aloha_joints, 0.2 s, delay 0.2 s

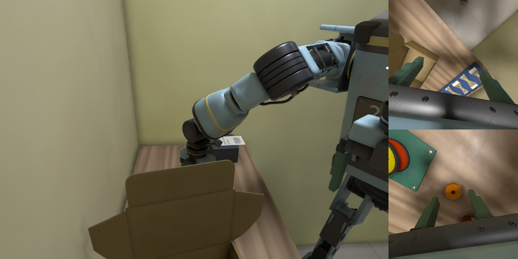R joints 111 -14 134 100 -90 -47 -98, 409 -417 56, 0 0 -100, -24 97 0, 56. L joints 109 21 -81 99 97 -100 80, 429 51 337, 0 1 -100, 0 100 1, 110. Torso joints 492. Camera 813 119 602, -53 -72 -45, -81 59 1
[1.904, 0.360, -1.411, 1.736, 1.687, -1.753, 1.394, 1.00, 1.929, -0.236, 2.336, 1.744, -1.571, -0.823, -1.705, 0.51, 0.492]

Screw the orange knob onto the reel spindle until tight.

[1.903, 0.359, -1.413, 1.735, 1.686, -1.753, 1.394, 1.00, 1.916, -0.232, 2.341, 1.735, -1.558, -0.816, -1.713, 0.51, 0.492]
